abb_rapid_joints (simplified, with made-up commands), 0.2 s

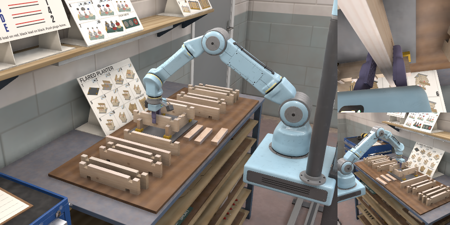R joints -5 49 3 83 -17 55 -6, 654 74 84, 1 1 -100, -1 100 1, 27. Torso joints 579. Base. Camera -176 1446 795, 45 -81 -39, -88 -48 0
MoveAbsJ [-5.1,49.3,3.2,83.1,-17.5,55.2,-6.0], v10, fine, tool0;
g_MoveTo 27.4;
Set_torso [579.0];
Set_base [0.0,0.0,0.0];

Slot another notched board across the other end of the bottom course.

MoveAbsJ [-5.3,48.6,3.3,83.0,-17.8,56.2,-6.5], v20, fine, tool0;
g_MoveTo 38.4;
